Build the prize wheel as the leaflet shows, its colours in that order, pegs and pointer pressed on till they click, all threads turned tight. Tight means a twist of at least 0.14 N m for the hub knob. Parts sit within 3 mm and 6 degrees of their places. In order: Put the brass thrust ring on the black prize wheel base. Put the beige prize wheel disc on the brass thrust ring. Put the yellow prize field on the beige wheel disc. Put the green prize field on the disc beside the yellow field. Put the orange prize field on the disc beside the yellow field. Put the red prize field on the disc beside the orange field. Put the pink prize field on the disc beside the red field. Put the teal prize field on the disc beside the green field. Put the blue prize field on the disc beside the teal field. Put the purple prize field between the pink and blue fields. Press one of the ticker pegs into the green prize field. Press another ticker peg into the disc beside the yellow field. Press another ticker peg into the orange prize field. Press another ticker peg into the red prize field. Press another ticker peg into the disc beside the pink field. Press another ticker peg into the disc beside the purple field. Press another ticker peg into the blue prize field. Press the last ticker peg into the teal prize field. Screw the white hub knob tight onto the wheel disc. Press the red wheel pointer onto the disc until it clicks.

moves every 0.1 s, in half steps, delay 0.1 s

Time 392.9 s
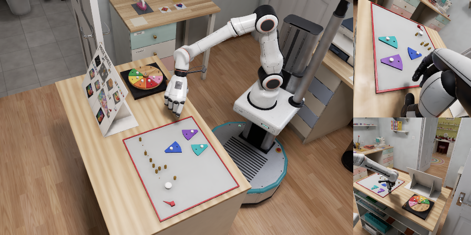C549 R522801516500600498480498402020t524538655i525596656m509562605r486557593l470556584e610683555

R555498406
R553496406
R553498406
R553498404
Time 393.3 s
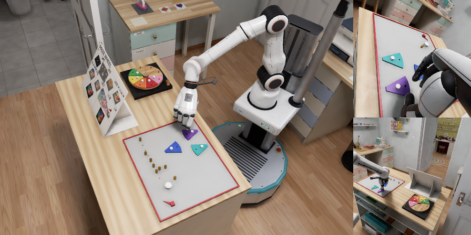C549 R534801495500600498480498402020t524538655i525596656m509562605r486557593l470556584e618681551

R553500406
R550508413496498501500
R544520424
R527532452
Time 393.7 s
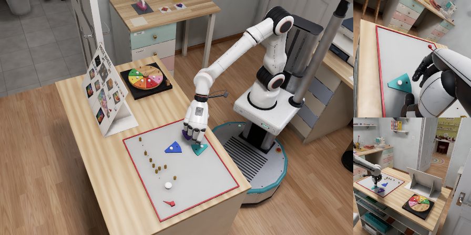C549 R545803475499600498481498402020t524538655i525596656m509562605r486557593l470556584e623680548

R514540478
R503528494
R500508500498500500500
hold
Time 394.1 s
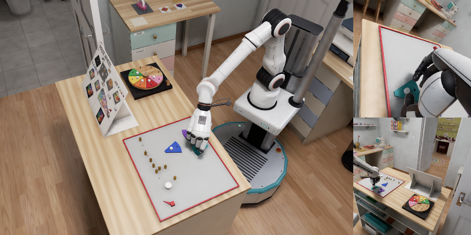C549 R548809470500600498481497402020t524538655i525596656m509562605r486557593l470556584e619681544

hold
R500498500
hold
R498498500
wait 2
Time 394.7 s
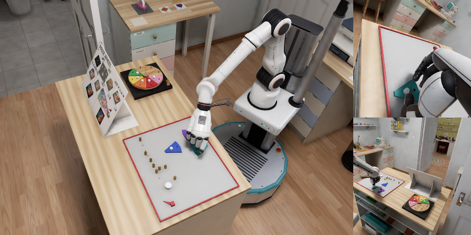C549 R547809470499600497481497402020t524538655i525596656m509562605r486557593l470556584e619681544

hold
R504504503t500505500i500496500
R505512505
R506516503i500496500
R502518502t500502500i500495500
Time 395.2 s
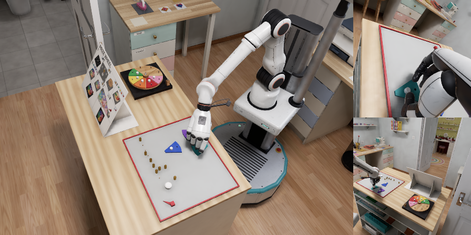C549 R548811471500600497481497402014t524542655i525593656m509562605r486557593l470556584e618681544

R500516502
R502514502t500501500i500495500
R502510500t500502500i501495500
R502508500t500503500i501495500
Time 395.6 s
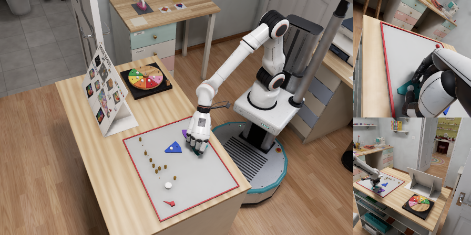C549 R548814471500600497481497402011t524543655i525589657m509562605r486557593l470556584e617682543

Rt500503500i501495500
R502504502t500504500i500495500
Ri500495500
Rt500504500i500496500
